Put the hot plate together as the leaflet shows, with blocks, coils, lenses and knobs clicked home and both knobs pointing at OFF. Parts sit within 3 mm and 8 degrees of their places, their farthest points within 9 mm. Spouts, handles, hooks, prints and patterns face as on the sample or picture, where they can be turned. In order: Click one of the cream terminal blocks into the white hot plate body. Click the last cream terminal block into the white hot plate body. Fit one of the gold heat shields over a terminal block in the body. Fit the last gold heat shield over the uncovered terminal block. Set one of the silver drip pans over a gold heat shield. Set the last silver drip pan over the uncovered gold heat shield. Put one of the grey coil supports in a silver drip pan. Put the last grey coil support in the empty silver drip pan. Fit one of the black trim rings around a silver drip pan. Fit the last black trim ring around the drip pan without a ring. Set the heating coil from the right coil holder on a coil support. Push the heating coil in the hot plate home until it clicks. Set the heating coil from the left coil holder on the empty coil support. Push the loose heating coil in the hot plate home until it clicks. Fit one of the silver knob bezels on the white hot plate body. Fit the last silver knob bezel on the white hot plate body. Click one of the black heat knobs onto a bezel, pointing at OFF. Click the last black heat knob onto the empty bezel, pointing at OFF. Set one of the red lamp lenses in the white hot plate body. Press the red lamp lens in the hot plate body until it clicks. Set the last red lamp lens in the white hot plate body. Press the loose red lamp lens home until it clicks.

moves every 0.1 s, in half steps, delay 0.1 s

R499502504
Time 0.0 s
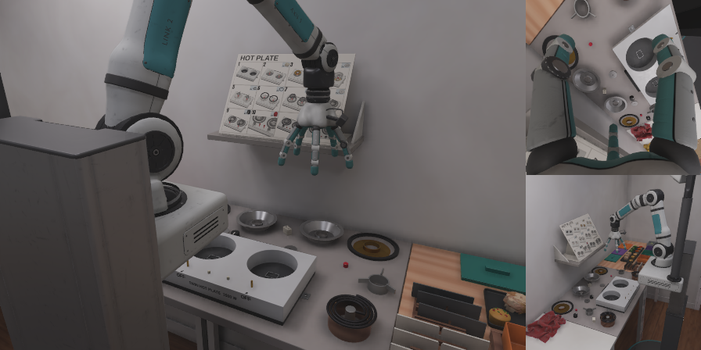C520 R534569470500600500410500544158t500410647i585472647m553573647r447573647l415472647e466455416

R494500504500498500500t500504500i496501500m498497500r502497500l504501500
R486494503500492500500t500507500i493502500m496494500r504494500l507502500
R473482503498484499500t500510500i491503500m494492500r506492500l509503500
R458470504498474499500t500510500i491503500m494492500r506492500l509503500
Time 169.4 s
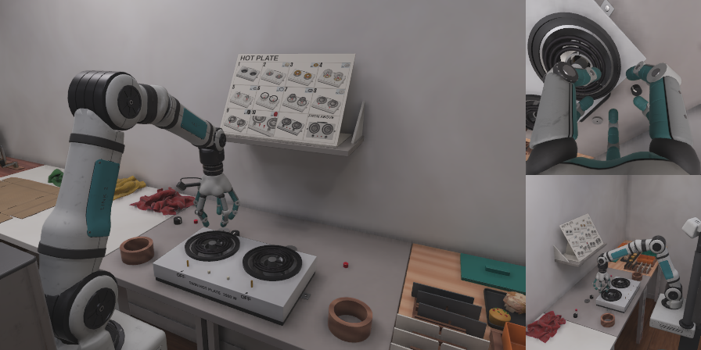C520 R463625497501600502562497578070t500457646i541487646m526535646r475535646l459487646e426524409

R499538594510534497500t500499501i502499501m501501501r498502501l499499501
R496550575509526499500
R494560555504518500500
R495566537497508501500
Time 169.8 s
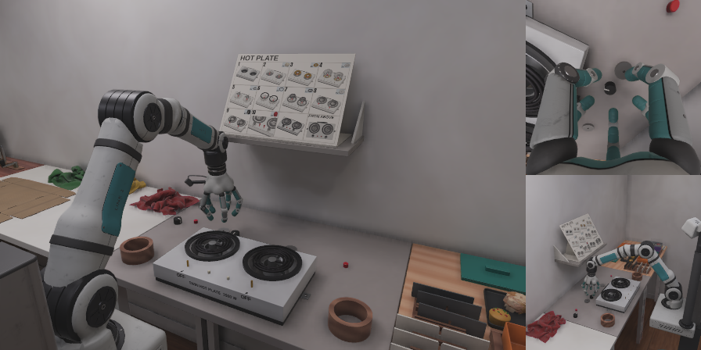C520 R464632520504600507581493558067t500459646i539487646m525533646r476533646l461487646e429534425

R496566522492498505500
R498550512491496507500
R499528504493498506500
R498512499497498503500
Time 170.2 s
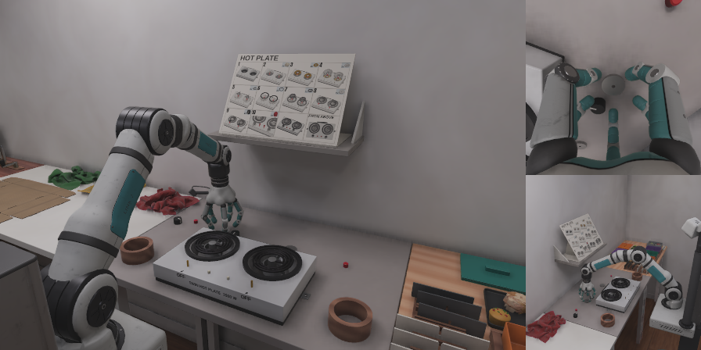C520 R463646528501600502584498555068t500458647i540487647m525534647r475534647l460487646e432544436

hold
hold
hold
hold
R496512499t500504500i497501500m498498500r502497500l503501500
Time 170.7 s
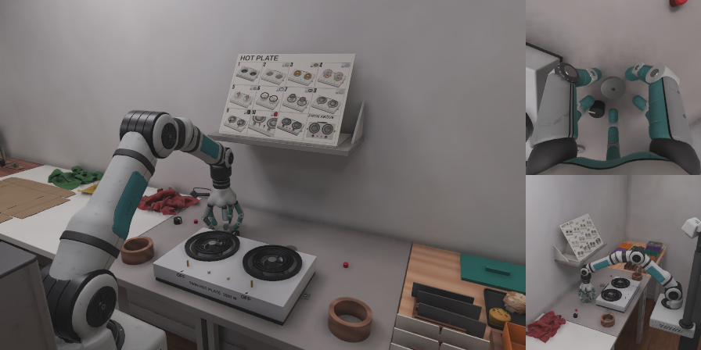C520 R463648528499600500583500556068t500458647i540487647m525534647r475534647l460487646e432545437

R498522499t500505500i495502500m497496500r503496500l504502500
R498524499t500505500r503496500l504502500
R498518499t500505500i495502500m497496500r503496500l504502500
R496510499t500505500i495502500m497496500r503496500l504501500
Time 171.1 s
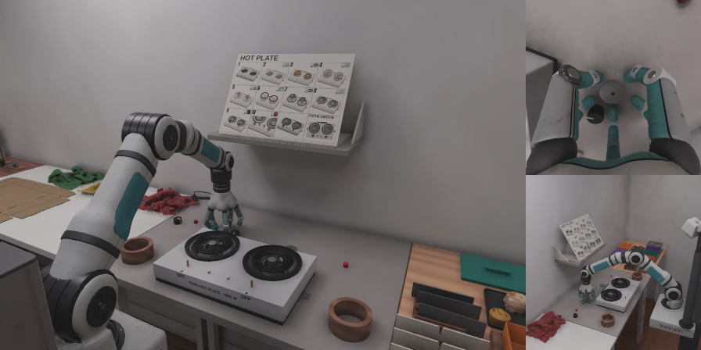C520 R463651528499600500583500556060t500463647i536488647m523531646r478531647l464488646e433547438

Rt500505500i495502500l504501500
Rt500505500i495502500m497496500r503496500l504501500
Rt500505500i495501500m497496500r503496500l504501500
R497510497t500505500i495501500m497496500l504501500
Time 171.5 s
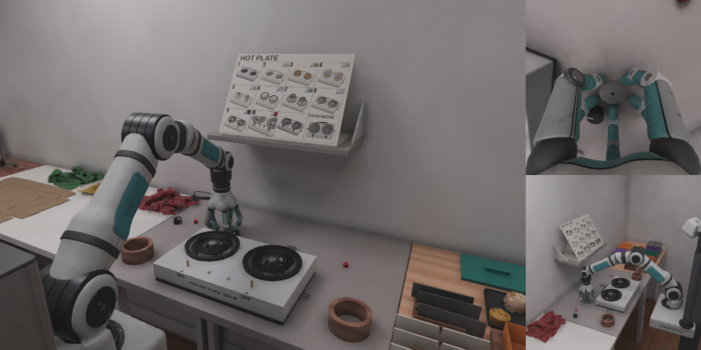C520 R463651528500600500583500556048t500469647i530490647m519526646r480527646l468490646e433547438

Rt500505500i495501500m497496500r503496500l504501500
Rt500505500i495502500m497496500l504501500
Rt500503500i495502500m497496500r503496500l504501500
Rt500500499i500500499m500501500r500501500l504501500
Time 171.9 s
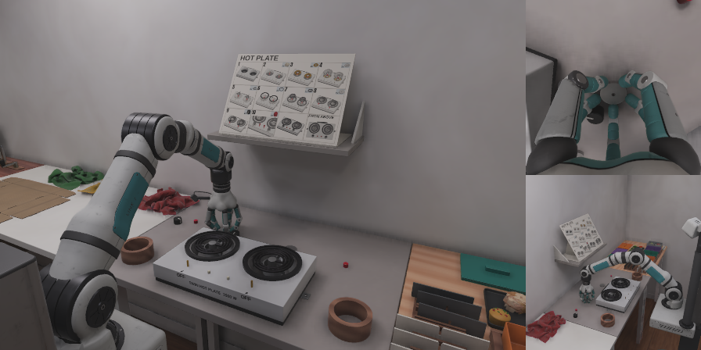C520 R463651528499600500583500556040t500473647i525492647m517523647r482524647l473491646e433547438

Rt500500499i500500499l504502500
Rt500506498i492503497m495494497r504494498l505502498
Rt500512496i485505494m491488494r508488495l511504495
Rt500515493i480507490m487483490r512483491l516506491
R496508499m488484491l517505491
R496506499t500513494l516505492
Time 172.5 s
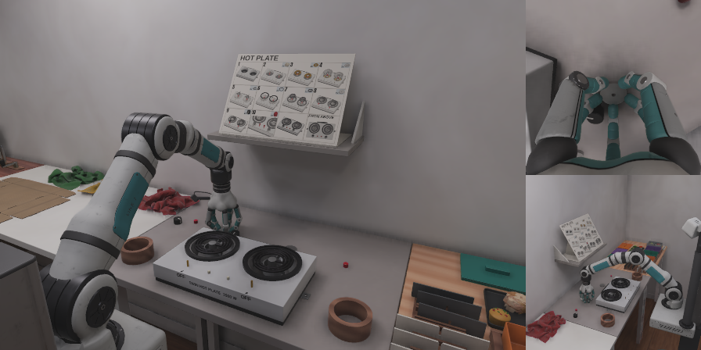C520 R463651528500600500583500556037t500475646i524493646m515521646r483522646l476492645e433547438

R496504499i482505491r512485491
R496502499t500511495i485504493m491487493r510488493l512504494
R496500499t500506498i491502497m495492497r507493497l506503498
R497498497t500505498i493502497m496494497r506495497l505502498
R497494497
R496492499i492502497r505494497
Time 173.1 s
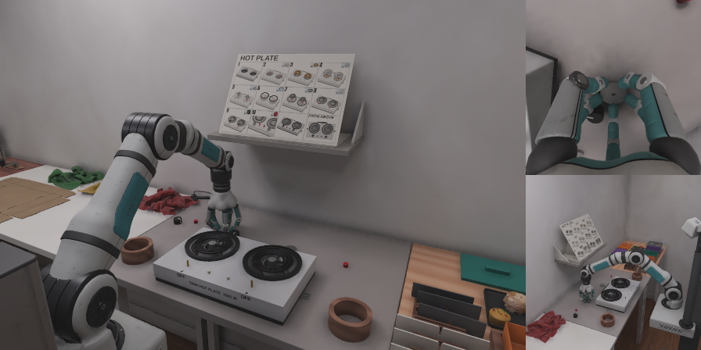C520 R463651528499600500583500556038t500475647i524492647m516521646r483523646l475492646e433546438

R496492499l505502498
hold
hold
hold
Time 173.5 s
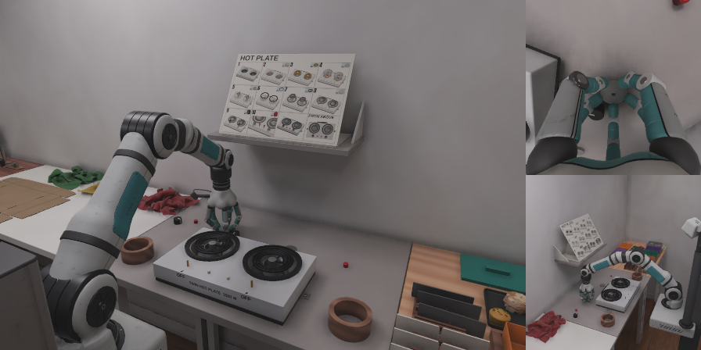C520 R463649528500600500583500556038t500475647i524492647m516522646r483523646l475492646e432546437

R498506499
R496512499
R496512499
R496510499
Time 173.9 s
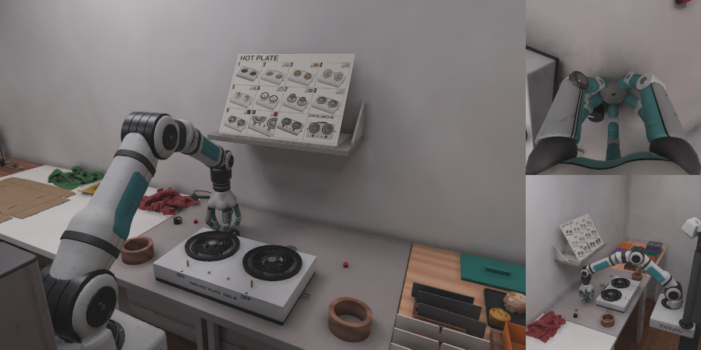C520 R463651528499600500583500556038t500475647i524492647m516522646r483523646l475492646e433546438

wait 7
R498502499
hold
R496500499
hold
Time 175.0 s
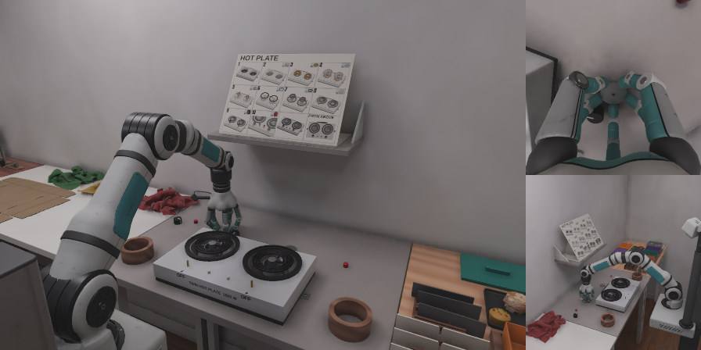C520 R463651528499600500583500556038t500475647i524492647m516522646r483523646l475492646e433547438

R496498499
R498496499
R498494499
R497494497
R497494497i491503496r506494497l505501498
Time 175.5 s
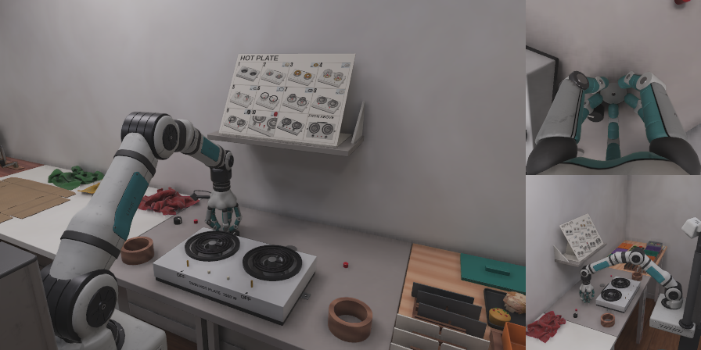C520 R463650528499600500583500556038t500475647i524492647m516522646r483523646l475492646e433546438

hold
hold
hold
R496510499
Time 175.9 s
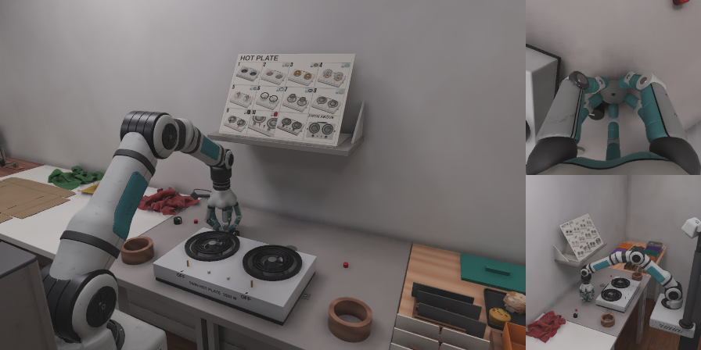C520 R463649527500600500583500556038t500475647i524492647m516522646r483523647l475492646e432546437

R496516499
R496512499
hold
R498504499
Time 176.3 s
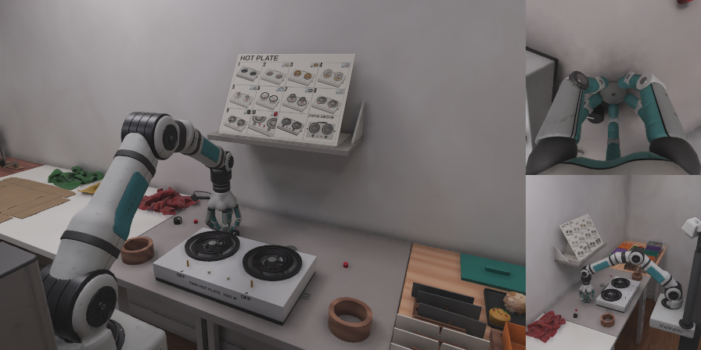C520 R463651527500600500583500556038t500475647i524492647m516522646r483523647l475492646e433546438

hold
Rt500504498i493502497m496495498r504495497l504501498
Rt500501499i498501499m499498499r502498499l501500499
Rt500499500i501500500m500501500r500501500l499500500
Rm500501500r500501500
Rm500501500r500501500l499500500
Rt500499500i501500500m501501500r499501500
Rt500497500i503499500m502502500r498503500l497499500
R496502499t500491500i508497500m504506500r496506500l492497501
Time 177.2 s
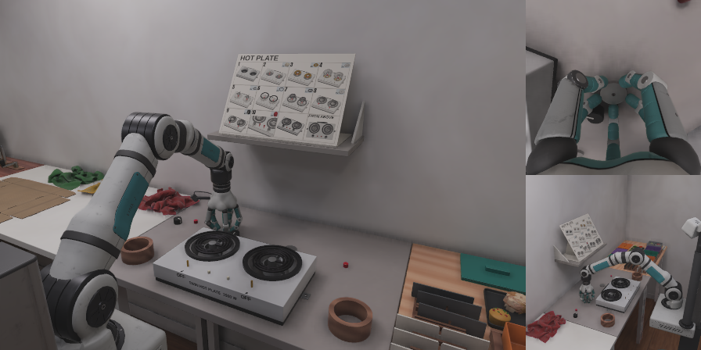C520 R463651528500600500583500556042t500473647i526492647m517524647r482525647l473491646e433546438

Rt500490500i512495500m506508500r493509500l490497501
Rt500492500i511496500m506508500r493509500
Ri505498500m503504500r494508500l496499500
Ri501500500r497504500
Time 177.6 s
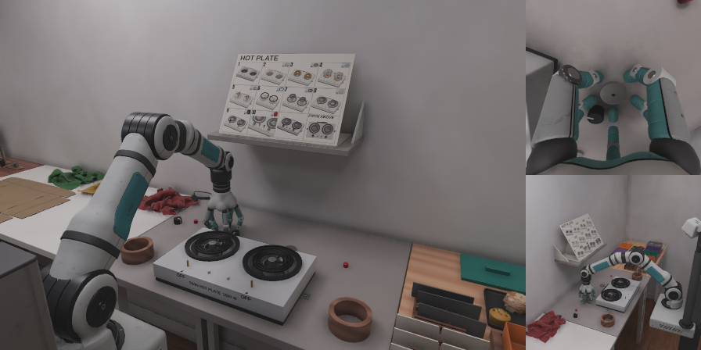C520 R463651528500600500583500556063t500462647i537488647m523531647r476533646l465488647e433546438

R496500499r501499500
R496488499
R498476499m499499500r502497500
R498482499i499500500r502497500
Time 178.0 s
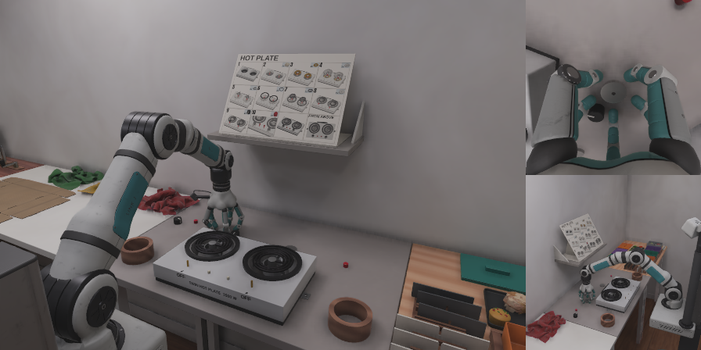C520 R463650528500600500583500556064t500462647i537488647m523532647r475534646l464488647e432546438

hold
hold
hold
hold
R499512497
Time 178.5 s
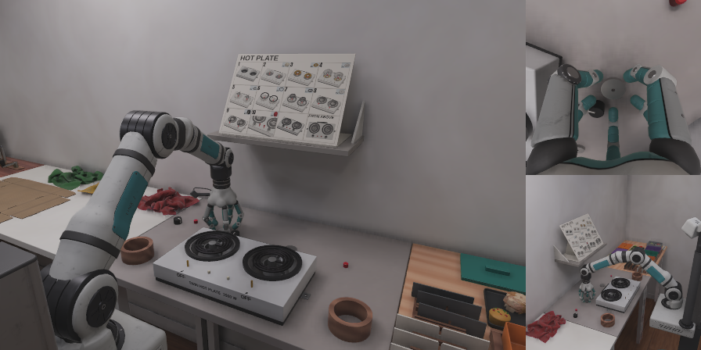C520 R463648528499600500583500556061t500462647i536488647m522531647r477531646l464488647e432545437

R501522498
R500524500
R498518499
R496510499
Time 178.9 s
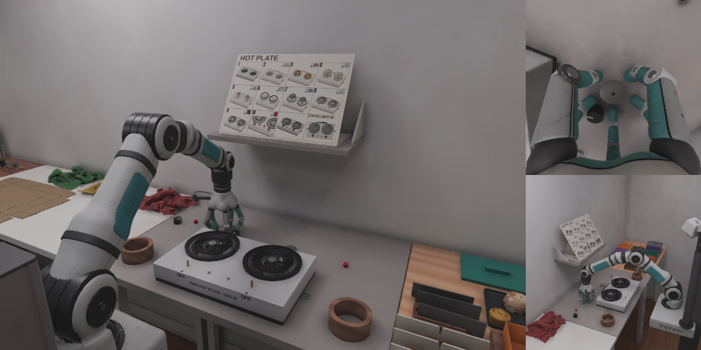C520 R464651528500600500583500556061t500462647i536488647m522530646r477531646l464488646e433547438

hold
Ri500501500m500501500
Rr501500501
Rt500502500i499501500m499499500l501501500
Rt500505500i496502500m498496500r503497500l504502500
Rr503496500
Rt500505500i496502500m497496500l504501500
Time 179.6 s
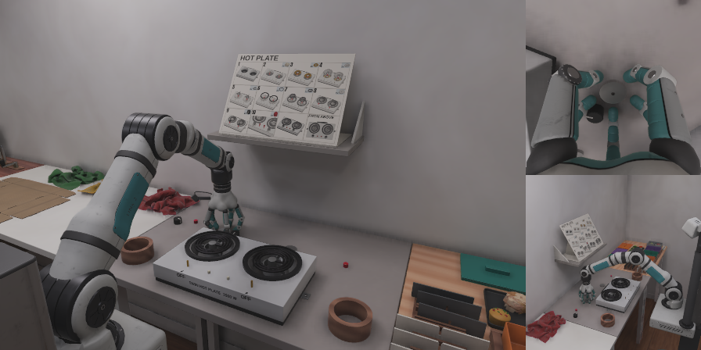C520 R464651528500600500583500556058t500463647i535488646m521530646r477531646l465489646e433547438

Rt500505500i496501500m497497500r503497500l504501500
Rt500505500i496501500m497497500r503497500l504501500
Rt500505500i496501500m497497500r502497500l504501500
Rt500505500i496501500m498496500r502497500l504501500
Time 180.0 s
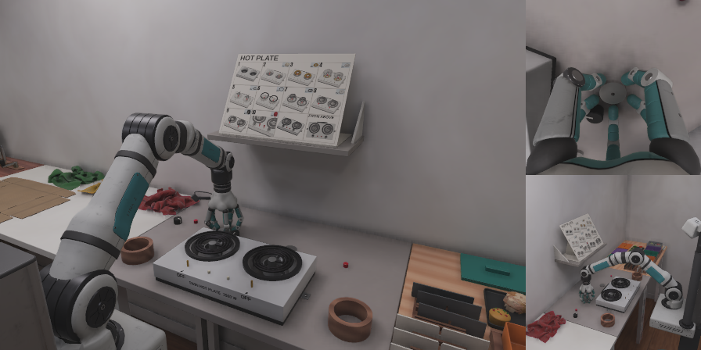C520 R464651528499600500583500556048t500469647i531490646m518525646r481527646l469490646e433547438

Rt500505500i496501500m498496500r502497500l504501500
Rt500505500i496501500m498496500r502497500l504501500
Rt500501500i496501500m501500500r502497500l504501500
Ri495502500r499501500l499500500
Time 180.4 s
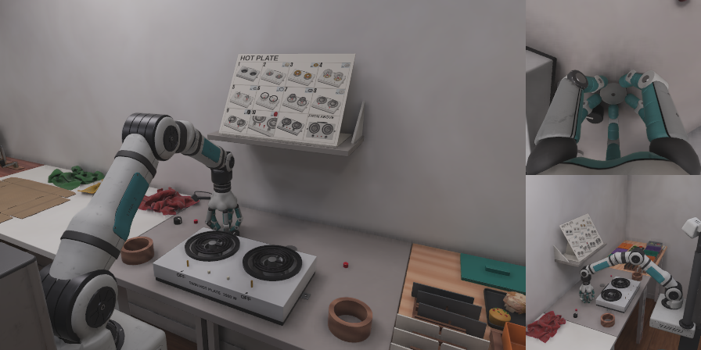C520 R464651528499600500583501556041t500473647i526491647m516523647r483524646l473491647e433547438

Rt500504499i497501499m498497499r502498499l503501499
Rt500506497i494502497m495494497r504495497l506502497
Rt500506498r504494498
Rm496495498
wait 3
R497506497
R497502497
R497498497
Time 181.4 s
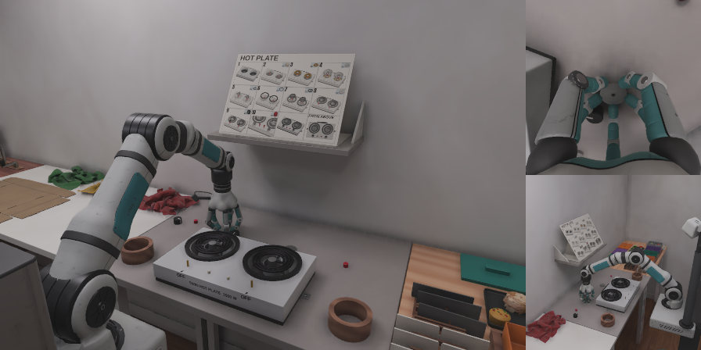C520 R464651528499600500583500556039t500474647i525492646m516522646r483524646l474492646e433547438

R496494499
R496494499i495501498l505502498
hold
hold
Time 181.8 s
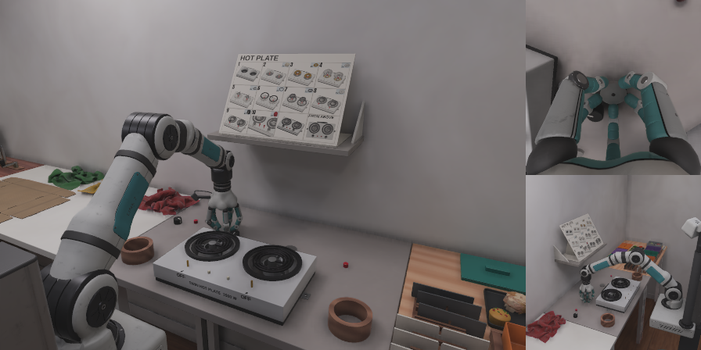C520 R464650528499600500583500556039t500474647i525492646m516522646r483524646l474492646e433546438

R498500499
R498498499
R495490496501500498500
R491476490503498497500
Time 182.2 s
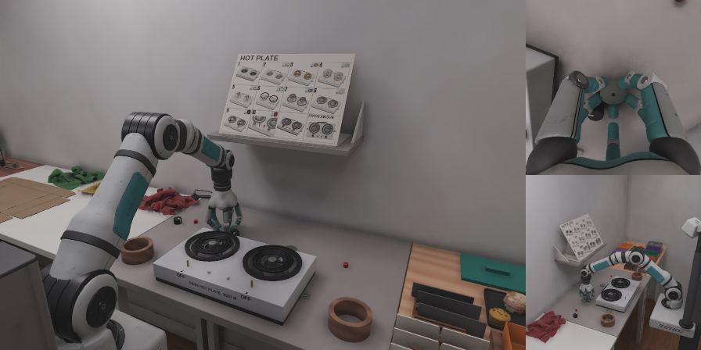C520 R464650528499600500583500556039t500474647i525492646m516522646r483524646l474492646e433546438

R486454475506494496500
R480436456506490496500
R476426433503486497500
R476428414501482498500
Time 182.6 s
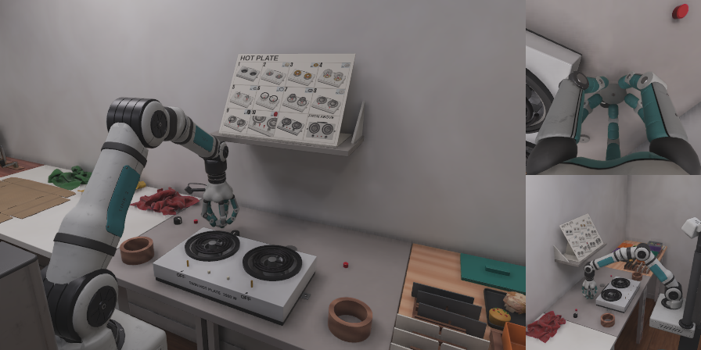C520 R461638521502600504580496560039t500474647i525492646m516522646r483524646l474492646e430537429

R476442397497480501500
R474456386495478502500
R474468380494476500500
R473476377494476500500
